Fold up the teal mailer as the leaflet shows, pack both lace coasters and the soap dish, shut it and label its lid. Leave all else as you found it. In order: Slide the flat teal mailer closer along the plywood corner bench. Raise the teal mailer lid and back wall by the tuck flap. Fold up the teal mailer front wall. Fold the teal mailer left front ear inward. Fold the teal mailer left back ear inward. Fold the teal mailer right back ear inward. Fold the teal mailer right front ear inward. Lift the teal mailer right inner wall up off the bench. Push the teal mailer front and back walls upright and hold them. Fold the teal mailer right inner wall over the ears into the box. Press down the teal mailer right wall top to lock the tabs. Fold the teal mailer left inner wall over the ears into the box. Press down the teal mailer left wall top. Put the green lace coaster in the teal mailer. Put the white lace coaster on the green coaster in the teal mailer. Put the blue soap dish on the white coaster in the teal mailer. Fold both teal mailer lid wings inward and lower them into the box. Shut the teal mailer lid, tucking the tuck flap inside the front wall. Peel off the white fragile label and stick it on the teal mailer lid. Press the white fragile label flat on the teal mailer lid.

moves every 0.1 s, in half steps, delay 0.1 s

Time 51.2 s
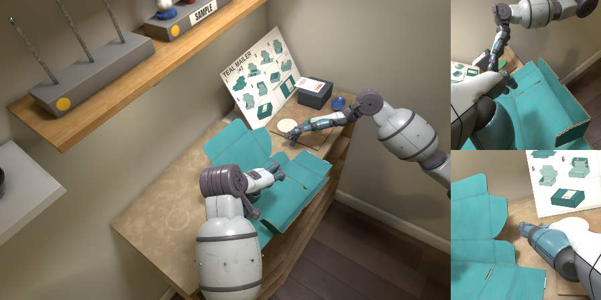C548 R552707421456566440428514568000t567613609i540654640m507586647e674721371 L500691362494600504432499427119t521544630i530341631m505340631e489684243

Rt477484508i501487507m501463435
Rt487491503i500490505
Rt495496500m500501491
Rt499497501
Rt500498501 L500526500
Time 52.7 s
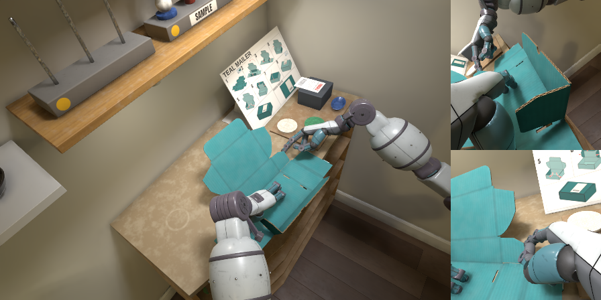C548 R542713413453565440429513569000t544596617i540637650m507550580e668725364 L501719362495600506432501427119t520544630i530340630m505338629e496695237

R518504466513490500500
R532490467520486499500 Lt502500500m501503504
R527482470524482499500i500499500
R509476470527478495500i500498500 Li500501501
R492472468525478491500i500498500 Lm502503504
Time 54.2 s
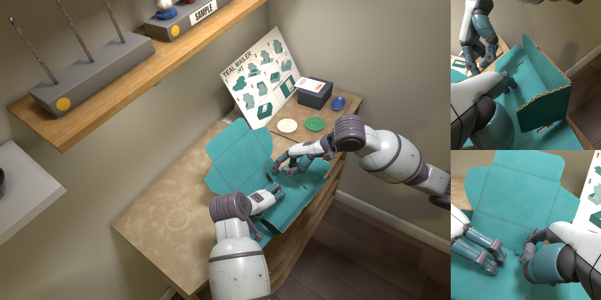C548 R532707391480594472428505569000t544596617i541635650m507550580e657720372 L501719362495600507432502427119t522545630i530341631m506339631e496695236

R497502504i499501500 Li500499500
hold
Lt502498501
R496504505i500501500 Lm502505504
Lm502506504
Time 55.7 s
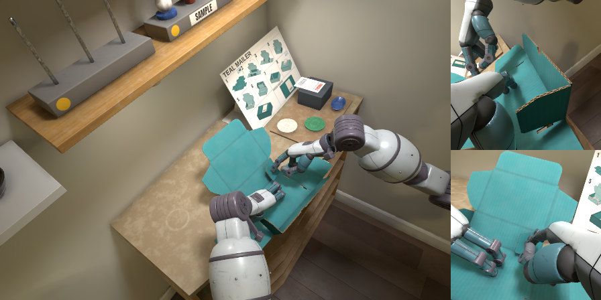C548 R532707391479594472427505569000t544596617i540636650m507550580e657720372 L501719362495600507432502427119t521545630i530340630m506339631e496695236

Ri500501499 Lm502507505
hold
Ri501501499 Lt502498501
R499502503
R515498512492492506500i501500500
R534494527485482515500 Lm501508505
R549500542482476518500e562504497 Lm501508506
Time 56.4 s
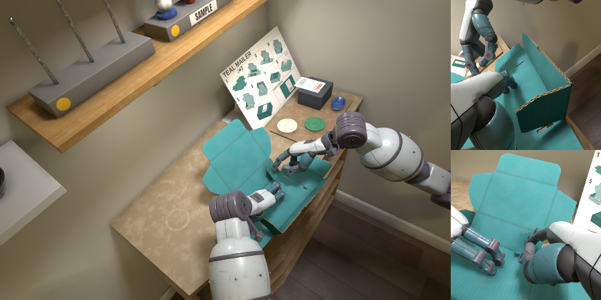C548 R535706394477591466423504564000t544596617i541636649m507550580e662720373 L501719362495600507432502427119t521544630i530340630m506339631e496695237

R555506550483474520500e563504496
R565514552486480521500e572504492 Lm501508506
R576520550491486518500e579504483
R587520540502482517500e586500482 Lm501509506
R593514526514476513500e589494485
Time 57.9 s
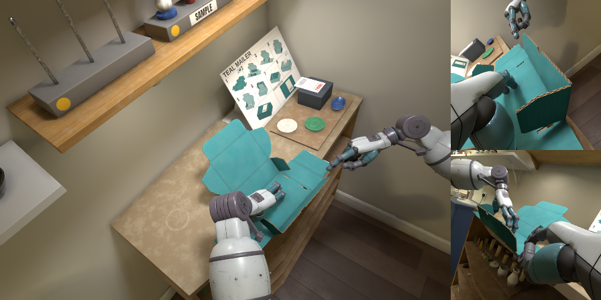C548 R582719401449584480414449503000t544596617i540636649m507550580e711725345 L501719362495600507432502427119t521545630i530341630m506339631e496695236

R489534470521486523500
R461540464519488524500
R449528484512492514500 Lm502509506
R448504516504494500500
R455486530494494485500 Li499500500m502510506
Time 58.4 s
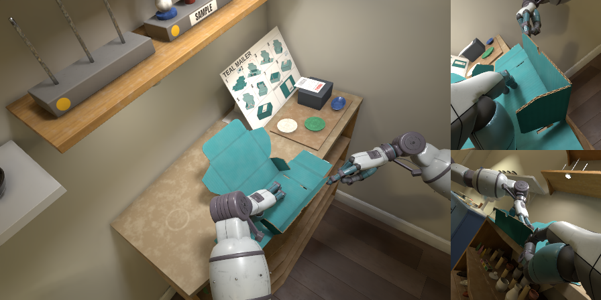C548 R573724396438578487423437487000t544595617i540636649m507550580e705729339 L501719362495600507432502427119t521545630i530341630m506339631e496695237

R462476527487494475500
R466472518482496469500e465472593
R467470506480496470500
R469472496480494470500i500501500
R469474492480494470500
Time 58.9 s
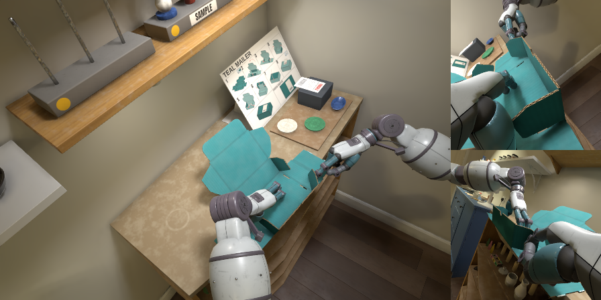C548 R564717398462587470410457490000t544595617i539635650m507550580e695722363 L501719362495600507432502427119t521545630i530341630m506339631e496695236

R468476487478492471500
R471480484479488473500i501503499
R472486481480486474500
R471490479481482476500i501503499 Lt502498502m501510507
R474498473484476479500i501503499
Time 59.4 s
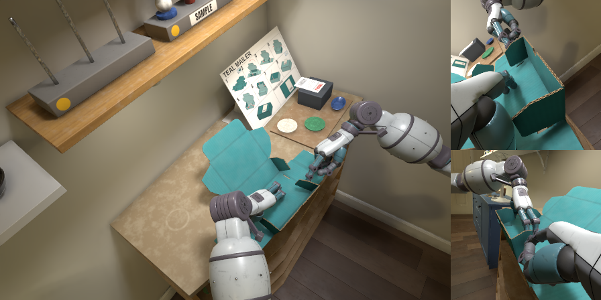C548 R558712392490586450403479484000t544595617i540636650m507550580e680715378 L501719362495600507432502427119t521545630i530341630m506339631e496695236

R477504469489472483500
R484506479494480489500 Lt502498502
R494504492
R499504498500498500500i501500500 Lm501511506
hold
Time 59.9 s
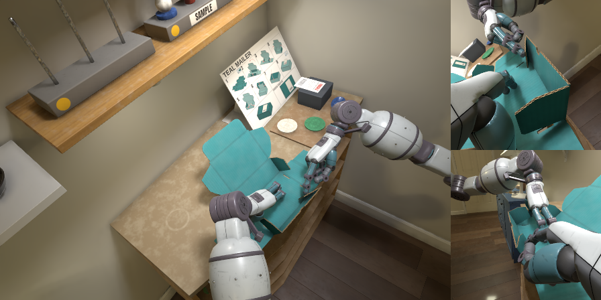C548 R556712387504584446405486471000t544595617i540638649m507550580e672712382 L501719362495600507432502427119t522545629i529341630m506340632e496695236

Lt502497502
Ri500499500
hold
Ri500499501
Ri500499501 Lm502510505
hold
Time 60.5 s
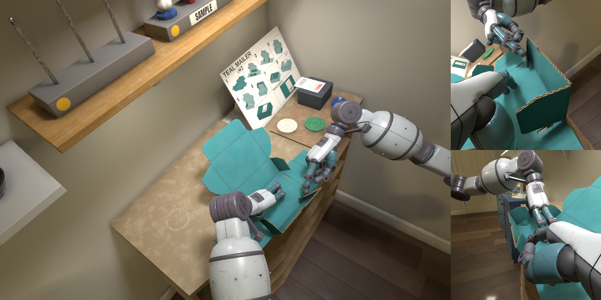C548 R556712387504584446405486471000t544595617i540637649m507550580e672712382 L501719362495600507432502427119t522545630i529341630m505340632e496695236

hold
Lt501497503
Ri501500500 Lm502510506
Lt501496503
hold
Ri500500499
R505500509502506504500
R516494521507520510500
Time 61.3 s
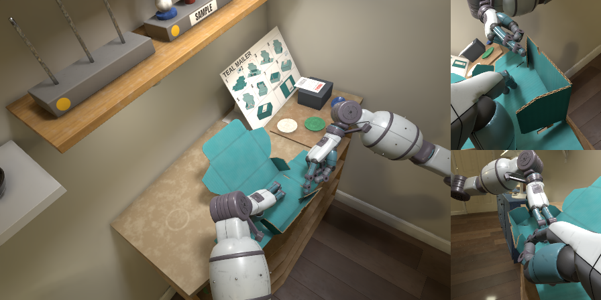C548 R556712387503584446405486472000t544596617i541637649m507550580e673713382 L501719362495600507432502427119t521545630i529341630m506340631e496695236

R526496527510526515500i500499500
R527502526514524522500
R526512525517520525500i499498501
R532520526518516527500i500499501e561528443 Lt501496503
R538522530519512528500e560528437
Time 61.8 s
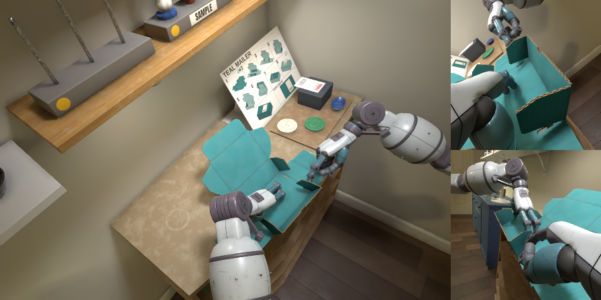C548 R562713394477588459405470489000t544596617i540636649m507550580e690718371 L501719362495600507432502427119t521545630i529341630m506339631e496695236

R545522530519508528500e559524435
R552520531518508529500
R555520532517508532500
R560524536515506533500
R565536543516508530500
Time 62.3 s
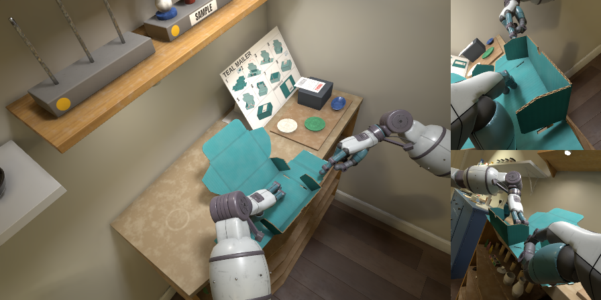C548 R575718404448582477417445491000t544596617i540636650m507550580e705724352 L501719362495600507432502427119t521545630i529341630m506339631e496695236

R559552544515506528500e508528424
R545568542511504526500
R522578534506500520500
R499580523500494513500
R473564514498494510500
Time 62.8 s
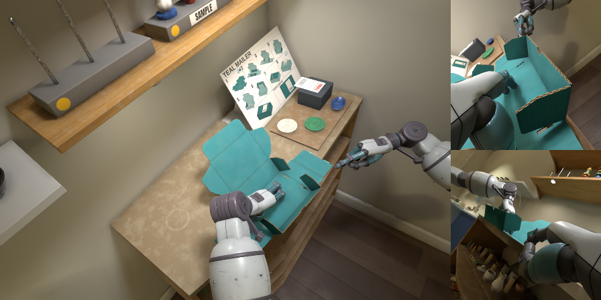C548 R587733415429569487432428487000t544595617i540636650m507550580e702731338 L501719362495600507432502427119t521545630i529341630m506339631e496695236

R454536506 Lt502496503
R454508504501500497500
R465484502501500493500
R481464503502502490500
R493444504502502487500i500501500
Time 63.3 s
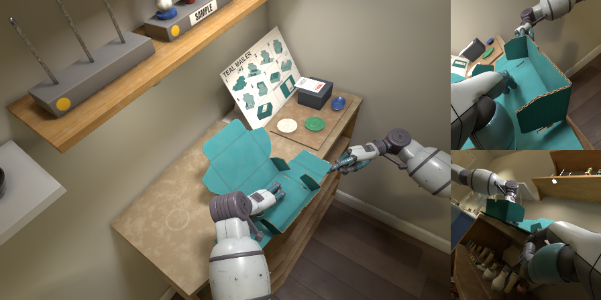C548 R578737416429569485433427486000t544595617i540635650m507550580e696731342 L501719362495600507432502427119t522544630i529341630m506339631e496695236

R492430502503498489500
R484420499502494490500 Lt501496503m502511507
R474418498501490488500i499501499
R464420496502486486500
R454424495505484484500
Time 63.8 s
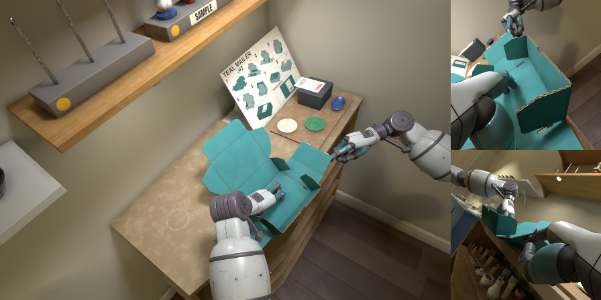C548 R574716415438577484426436481000t544595617i540635650m507550580e698724358 L501719362495600507432502427119t521544630i529341630m506339631e496695236

R447430489506484481500
R444438484507484478500
R442448480507488478500
R443458478509490477500i500502499
R444464475509492477500e441466556 Lm501511506
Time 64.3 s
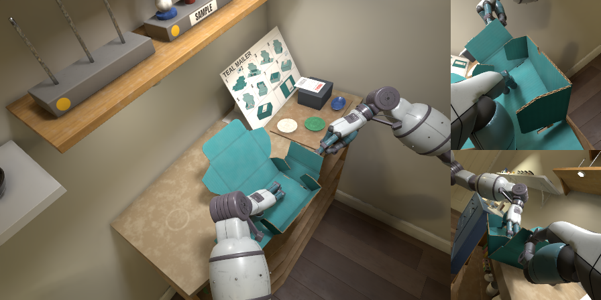C548 R560699410457588482419453466000t544595617i540635650m507550580e686712380 L501719362495600507432502427119t521544630i529341630m506339632e496695236

R458472479507494483500
R479488491
Ri501501500
R499502503
hold
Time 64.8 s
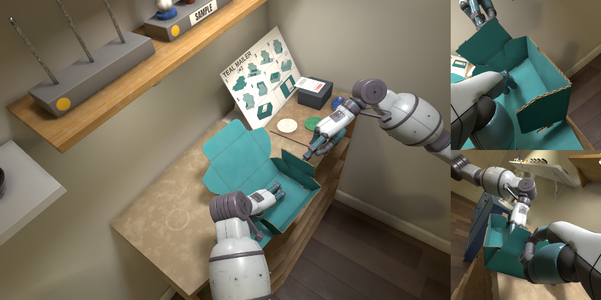C548 R554695407466593484416463461000t544595617i540636649m507550580e680709385 L501719362495600507432502427119t521544630i529341630m506340631e496695236

Ri501501500
hold
R496502500
Lt501497503
hold
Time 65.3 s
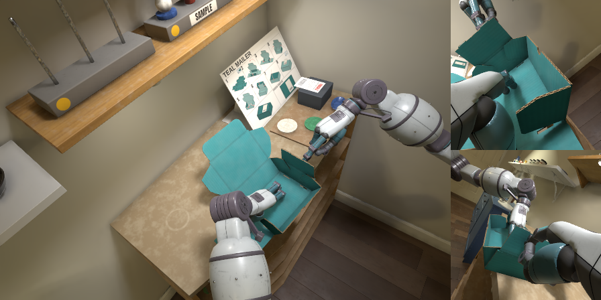C548 R554695407466593484416462461000t544595617i540636650m507550580e679709385 L501719362495600507432502427119t521545630i529341630m506340631e496695236

Ri500501500
Lt501496503
Lm502511505
Ri500502499
hold
Lm502510506
hold
Ri500501499
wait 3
Ri499500500
R499498503 Li500501502m501507505
R500474504 Lt500494505i500505505m500507506
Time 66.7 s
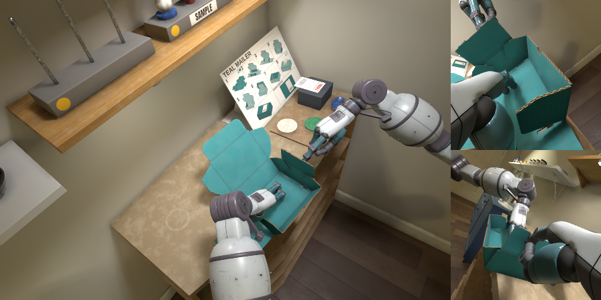C548 R554694407466593484416462461000t544595617i540637649m507550580e679709385 L501719362495600507432502427119t521545630i529341630m506340631e496695236

R500448504502500499500 L498516496i500504503m500503502
R489440501508498494500i501500500 L497478499t500488508i500508504m500506503
R472446494515494485500 L495434498492498502500t501483512i500512506m501509504
R460460487519492481500 L485408492493490495500t501485510i500511506m500507504
R455476483524490481500 L476416481492482489500t500491505i500506504m500504503
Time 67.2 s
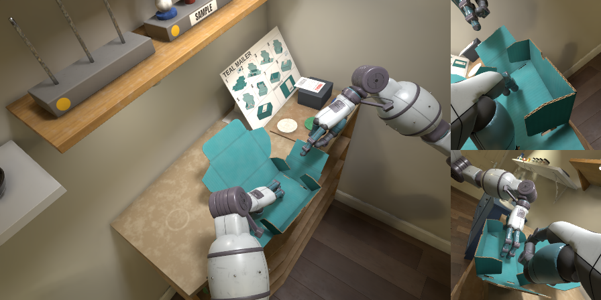C548 R550681407473596491415472455000t544595617i540636649m507550580e670698396 L500709362495600504433500426119t521532639i529350636m506346635e493690239

R453486479526490480500 L468442474491478482500t500510493i501493498m500497501
R450488479526490477500 L465462471489474479500m500496500
R457494482522492482500 L466476475490476481500t500511493
R475498491511496492500 L482490487496488488500
L498500496
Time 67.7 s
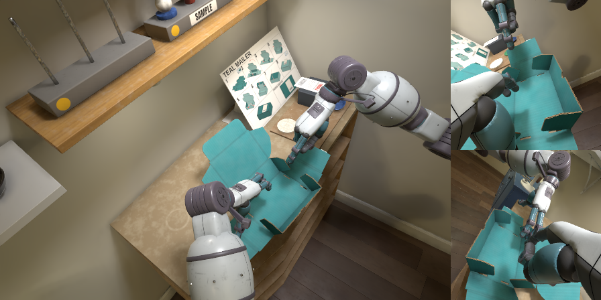C548 R539678402491599511417498445000t544595617i540636649m507550580e654688403 L492697355511599496450503414119t521539634i530345636m506345636e490687235

hold
L503500501498500501500
hold
R497500499 L497500499
R490500494504498495500 L492496493500496496500
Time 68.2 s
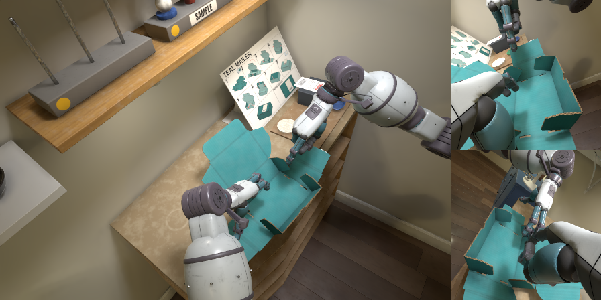C548 R539678402490599511417498445000t544595617i540636649m507550580e655688403 L493697355512599496450502413119t521539634i530345636m506345636e490687235

R476502485512494489500 L483490484496488488500
R455518474517492484500 L472484476492480484500
R438538463518490484500 L465482471492474480500
R430556457518488484500 L464484469491472475500
R431564455516490487500 L465490471491474475500
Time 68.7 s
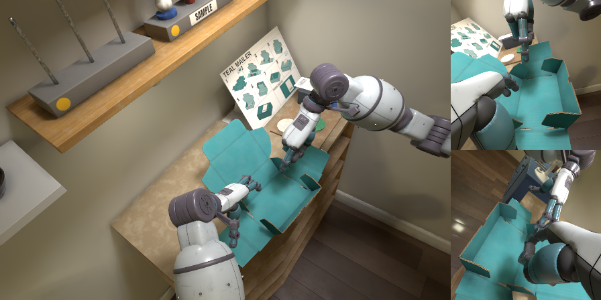C548 R529684396501597524422515440000t544595617i540636649m507550580e639685402 L487693349527596494465504406119t521539634i530345636m506345636e489686230

R443574460511492492500 L469496476493476474500
R459584469508494494500 L473502478496476471500
R476580481 L476508481496476471500
R491566491 L477514483498478470500
R499550498501498502500 L478518484500478470500
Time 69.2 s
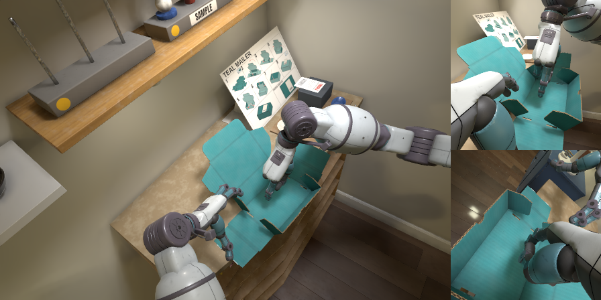C548 R517704388507594532426526438000t544595617i540636649m507550580e633690397 L480692343552585498489505401119t521539634i530345636m506345636e491689223

R500544500 L480522483500478470500
R500528500 L483526484500480470500
L480532488501480468500
Ri501501500 L480536492503480467500
R499524503 L482536491503480467500
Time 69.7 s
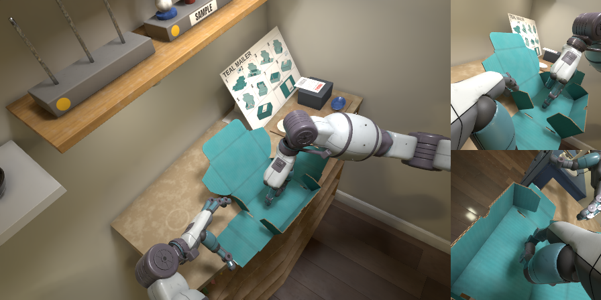C548 R517709388503595530426522436000t544595617i539635650m507550580e635693395 L476697339574566512511506401119t521539634i530345636m506345636e498696217

L484536490502482470500
Ri502502500 L484534490502480470500
L486536491504480469500
Ri503503499 L485536490504480469500
Ri503504499 L487526493503486476500
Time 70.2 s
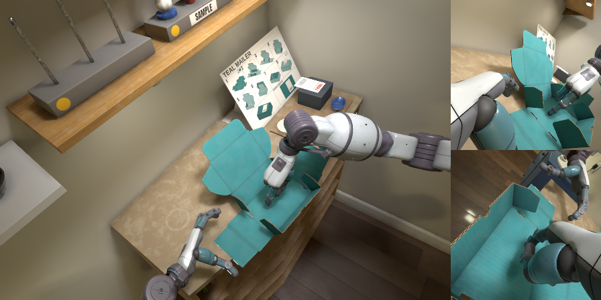C548 R517709388502596529426521436000t544595617i539634651m507550580e636693395 L473706337586541529530504405119t521539634i530345636m506345636e507705212

L493514499501494488500
Ri503505498
hold
Ri503505498
Ri503505498
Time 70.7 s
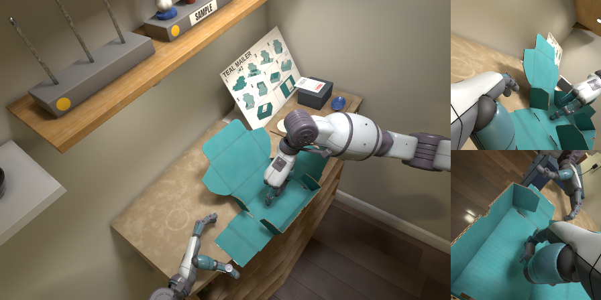C548 R517709388502596529426521436000t544595617i539635650m507550580e636693395 L472707336588534534535502406119t521539634i530345636m506345636e508707211

hold
Ri504506497 L495504503
hold
hold
hold
L496508545
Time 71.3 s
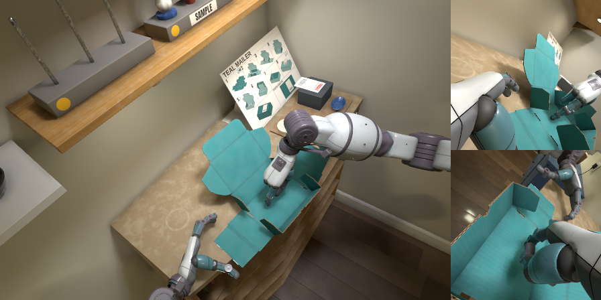C548 R517709388502596529426521436000t544595617i540635650m507550580e636693395 L472708337588534533535502406119t521539634i530345636m506345636e508707212

Ri504506497 L497516590
L506520603
Ri504507497 L519518592498500501500
Ri503505498 L534512573e503504544
Ri503506498 L542508555
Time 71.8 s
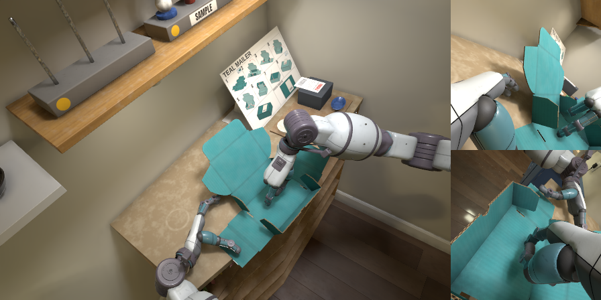C548 R517709388503596529426521436000t544595617i541636649m507550580e636693396 L476711359588534533534501406119t521539634i530345636m506345636e507707230

Ri503504499 L545508530501496502500
L544506511501494502500
Ri503506498 L539504489500492500500
L535502477500492500500
L534502473501492497500
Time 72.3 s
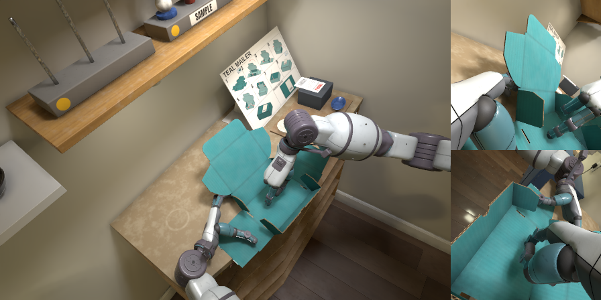C548 R517709388502596529426521436000t544595617i540635650m507550580e636693395 L488712361586535537539502408119t521539634i530345636m506345636e513712223

L534502473501490497500
L534504475500488500500
Ri503507497 L535504480500484500500
L534504491500476500500
L530504505502468499500
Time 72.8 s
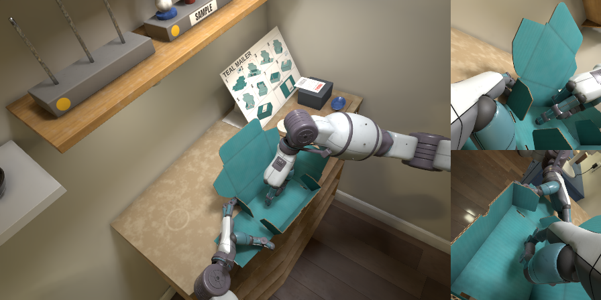C548 R517709388502596529426521436000t544595617i540635650m507550580e636693396 L498712356579535550553502415119t521539634i530344635m506345636e521717208

L527502513502464499500i500502501
L524502515499466498500
Ri503507497 L515502510500478500500i499502501
hold
Ri503508497 Li500502501
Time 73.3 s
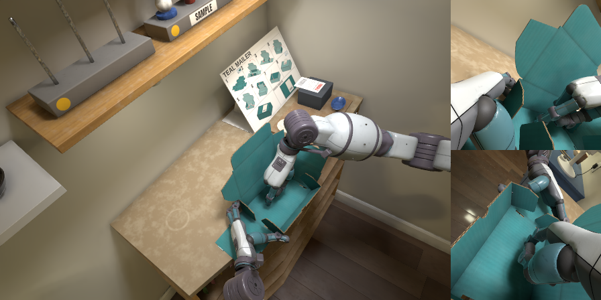C548 R517709388503596529426521436000t544595617i540635650m507550580e636693395 L502711358566534567570502429119t519541633i529345635m506345636e528720201

Lt503498501
Lt503497502
Ri502509497 Lt503496504i501500500m500502502
L499504507499498498500t502494508i501499500m500505505
Ri502509496 L497502508t502490509m500509508
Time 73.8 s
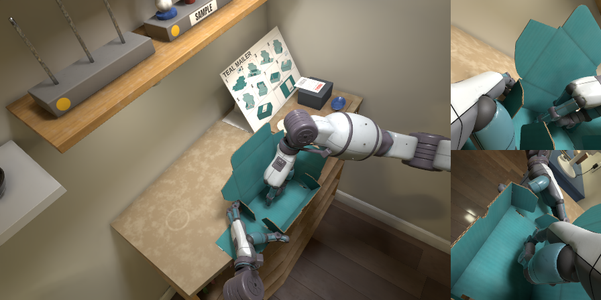C548 R517709388503596529426521436000t544595617i541638650m507550580e636693396 L502711358567534566570502429119t520540635i530345635m506346638e528720201

Ri502505497 L496502509497498499500t502488509m500505504
Ri502504497 L495502507497496499500t502496503m500506504
Ri502505497 L495502507497496499500t502499500i500503502m500501500
L495502507t502500499i500505503m500501500
Ri502504498 L495500507498498496500t502499500m500501500
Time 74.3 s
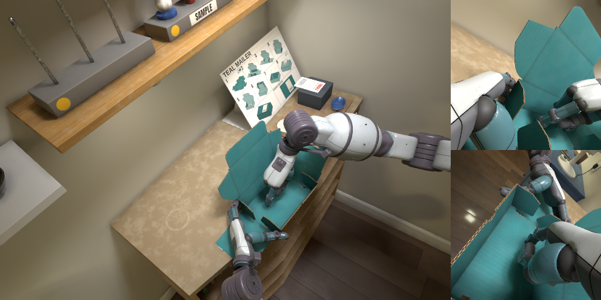C548 R517709388503596529426521436000t544595617i541639648m507550580e636693395 L501711359567534566570500429119t519536638i530346636m506353643e527719202

Ri501503499 L494500505t502497502
L493500504497498499500
Ri501502499 L493500504497500499500
Ri501502500 L491500505496500497500
Ri501501500
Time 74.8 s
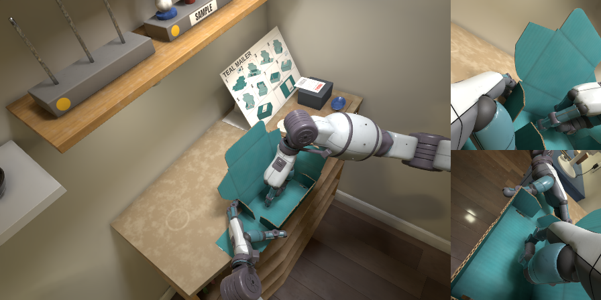C548 R517709388503596529426521436000t544595617i540639648m507550580e636693395 L500710359567534566571498429119t520534640i530349638m506354644e526719203

R498520501 L495502503t501498501
Ri501502499
hold
Ri501501499
hold
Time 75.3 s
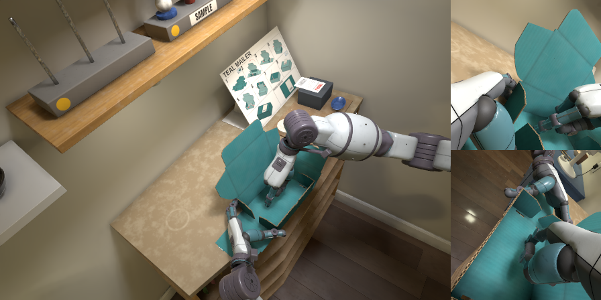C548 R517709388503596529426521436000t544595617i540639649m507550580e636693395 L499710359567534566571497429119t520533640i530349638m506354644e526719203

Ri501500500
Ri501499500
hold
Ri501498501
hold
Ri501498501
Ri501497501
hold
L498502501499498498500
hold
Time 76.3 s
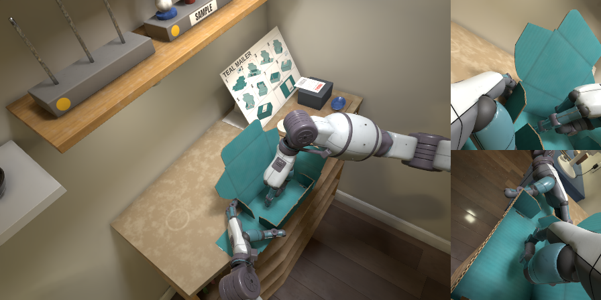C548 R517709387503596529426521436000t544595617i540637649m507550580e636693395 L499710359567534566571497430119t520533640i530349638m506354644e526719203

Ri500497502 L500504500500498500500
hold
Ri500496502 L500502500498498501500
Ri500497501
Ri500496501 L501504502499498498500
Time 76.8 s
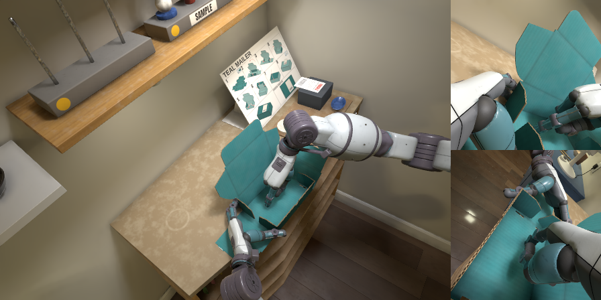C548 R517709387502596529426521436000t544595617i540637650m507550580e636693395 L500710359566535567572497431119t520533640i530349638m506354644e526719202

Ri501497501
L499502503500498500500
Ri501496501 L499502503
Li500501501
Ri500496501
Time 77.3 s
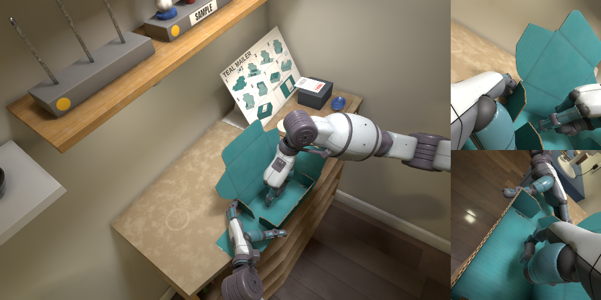C548 R517709387502596528426521436000t544595617i540637649m507550580e636693395 L500710359566534567572497431119t520533640i530349638m506354644e527719202

hold
hold
hold
hold
hold
Ri500495502
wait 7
Ri500495503
hold
Ri500494502
hold
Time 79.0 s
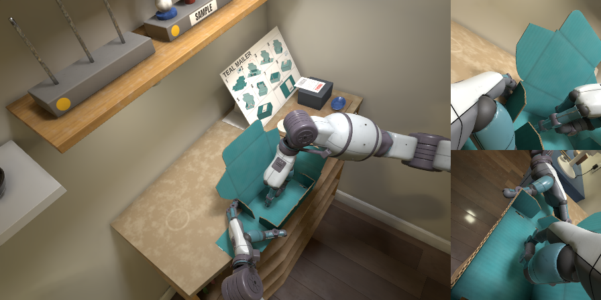C548 R517709387502596528426521436000t544595617i540636650m507550580e636693395 L500710359566534567572497431119t520533640i530349638m506354644e527719202

hold
Ri501495502
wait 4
Ri500496501
hold
hold
Ri500495501
hold
hold
Ri500494502
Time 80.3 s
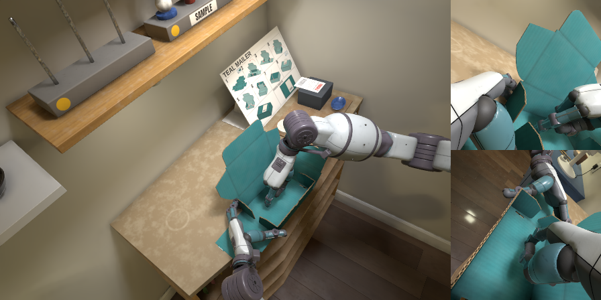C548 R517709387502596528426521436000t544595617i540636649m507550580e636693395 L500710359566534567572497431119t520533640i530349638m506354644e527719202

Ri500493503
hold
hold
Ri500494503
hold
hold
hold
Ri501495501
Ri501496501
hold
Ri500495502
hold
Ri500494502
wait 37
Ri501495501
hold
hold
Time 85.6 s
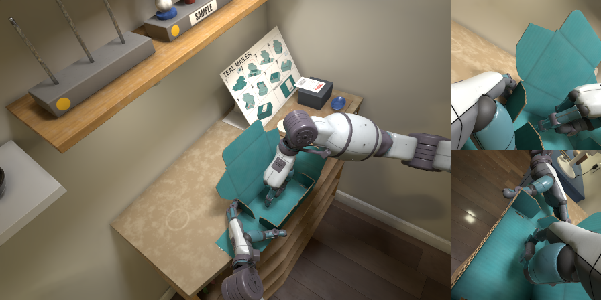C548 R517709387502596528426521436000t544595617i540636649m507550580e636693395 L500710359566534567572497431119t520533640i530349638m506354644e527719202

Ri500494502
Ri500493503
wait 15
Ri500494503
hold
hold
Ri500495502
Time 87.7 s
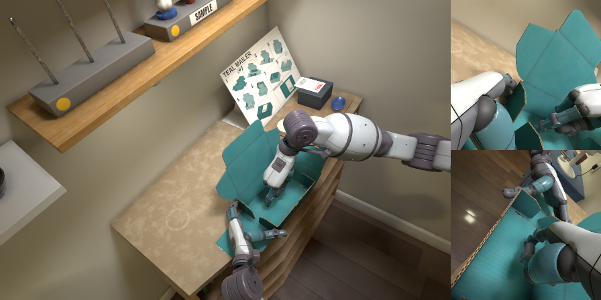C548 R517709387502596528426521436000t544595617i540636650m507550580e636693395 L500710359566534567572497431119t520533640i530349638m506354644e527719202

Ri500496501
hold
hold
Ri500495502
Ri500494502
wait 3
Lt501499501
Ri500495501
Lm500501501
Li500502501
Lt501497501i500503502m500502501
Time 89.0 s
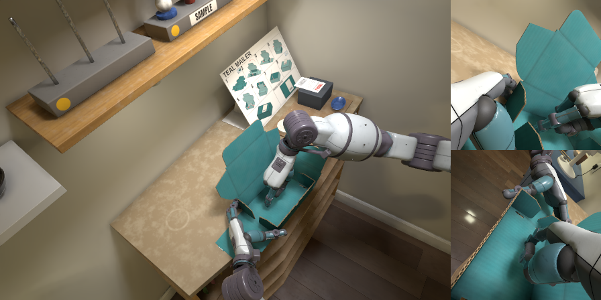C548 R517709387502596528426521436000t544595617i540636649m507550580e636693395 L500710359565534568573497431119t521532641i530349638m506355644e527719202

Ri500493502 Lt501496503i500504503m500503502
Ri500493503 Lt501495503i500505503m500503502
Ri500492503 Lt500494503i500506504m500504502
Lt500494503
Ri501494503 Lt500494502i500504502m500504501
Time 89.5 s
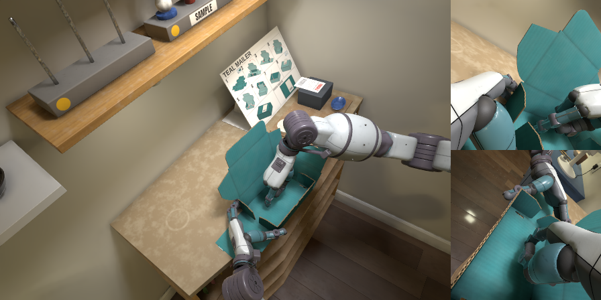C548 R517709387502596529426521436000t544595617i540636649m507550580e635693395 L500710359565534568573497432119t521528644i530353641m506358646e527719202

Lt500494502i500504502m500504502
Lt500493502i500505502m500505502
Lt500493503i500505503m500506503
Ri500495501 Lt499494502i500505503m500507502
Lt499494502i500505503m500507502
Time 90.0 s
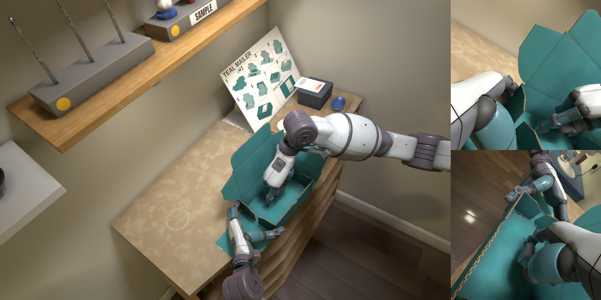C548 R517709387502596528426521436000t544595617i540636650m507550580e636693395 L500710359565534568573497432119t521521646i530357643m506360648e527719201

Lt499496501i500503502m500507502
Ri500494502 Lt500499500i500500501m500504502
Lt500502499i500498499m500503502
Lt499501500i500499500m500502501
Lt499500500i500501500m500501499
